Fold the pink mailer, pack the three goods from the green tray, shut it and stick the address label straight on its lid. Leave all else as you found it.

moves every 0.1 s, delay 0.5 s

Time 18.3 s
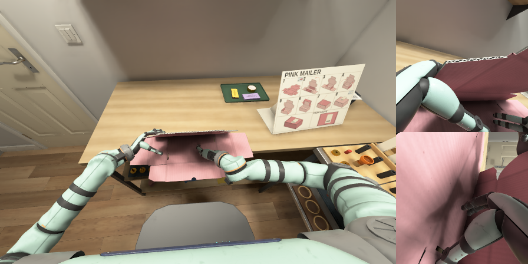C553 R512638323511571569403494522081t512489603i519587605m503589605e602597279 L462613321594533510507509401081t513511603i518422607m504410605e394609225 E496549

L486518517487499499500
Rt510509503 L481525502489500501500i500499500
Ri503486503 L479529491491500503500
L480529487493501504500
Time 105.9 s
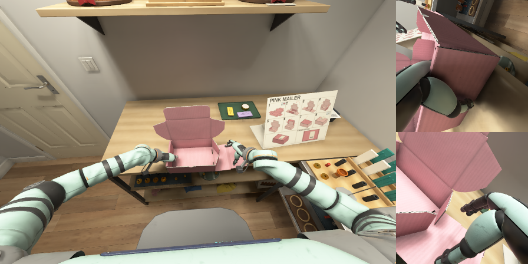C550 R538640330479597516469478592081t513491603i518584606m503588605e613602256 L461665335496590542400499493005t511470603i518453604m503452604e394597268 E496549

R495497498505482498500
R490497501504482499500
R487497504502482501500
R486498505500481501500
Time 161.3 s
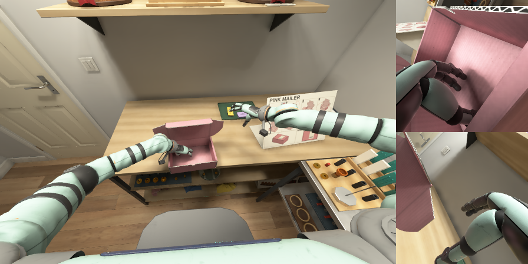C550 R546609362477591535434459563081t513492604i518586605m503586605e621554285 L478665344496596527400499490051t512490604i524421605m503431605e411599281 E496549

R509519540501512489500 L491503513i498513499
R506519547502512494500 L491503513i500511499
R505520549503512496500 L490503512500500502500i500509500
R505518547503512496500 L491503511500501501500
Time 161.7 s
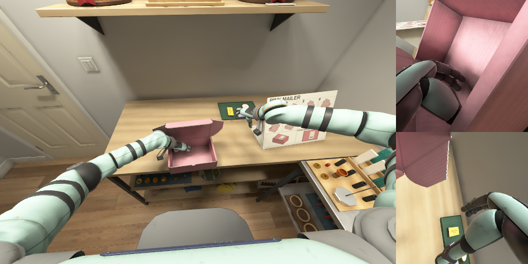C550 R555617365519594530434490574079t513493604i517585605m503585605e616555291 L475665349497596528400499492050t512490604i519424605m503431605e413598283 E496549

R502510529502507497500 L494503507
R499502509502502499500 Li500503500
Li500501500
Li501500500
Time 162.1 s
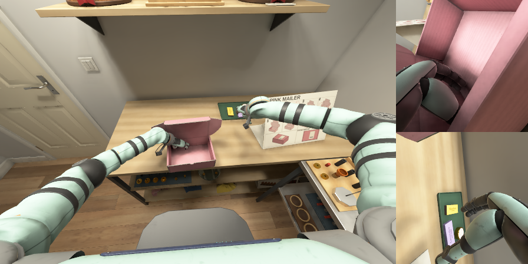C550 R560626382539589524447501585079t513494604i517584605m503585605e603562301 L472665355496596527400498493046t512490604i517433605m503431605e416597285 E496549

Li501499501
Li501498501
R498500500 Li501497501
hold
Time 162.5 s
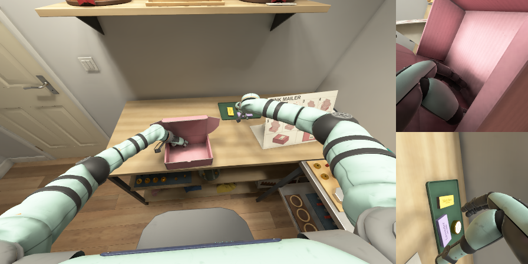C550 R562631395545587521457501590079t513494604i517584605m503585605e591567307 L471665358497596527400499494044t512490604i517437605m503431605e419596286 E496549

Li502496501
Li502495500
hold
Li502494500
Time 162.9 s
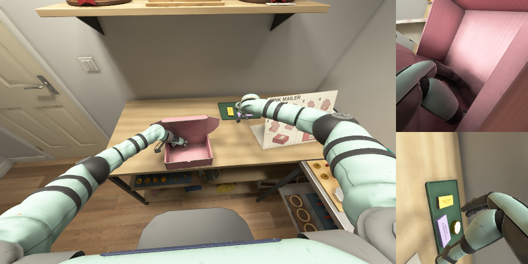C550 R562631395545587522457500590079t513494604i517584605m503585605e591567307 L471665358497596527400498494044t512490604i517436605m503431605e418596286 E496549

hold
R499498499 L499502498i501494501
Re500500502 Li501493501e499502501
Li501493501
Re501503501 Le497505502
Re502504501 Li502492501e496506502
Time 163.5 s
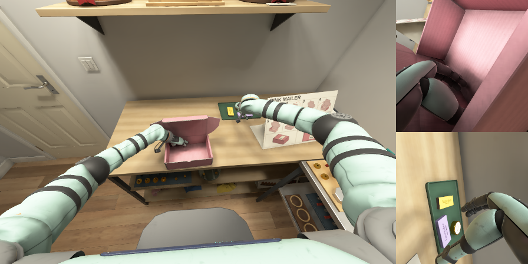C550 R562632395545587522457500590079t513494604i517584605m503585605e591567307 L471665358497596528400498494045t512490604i518434605m503431605e419596286 E496549

Re503506501 Le494508503
R501497500e503505501 Le494508503
Re503506501 Li502492500e494509503
Re504506502 L500502499i502491500e494509503
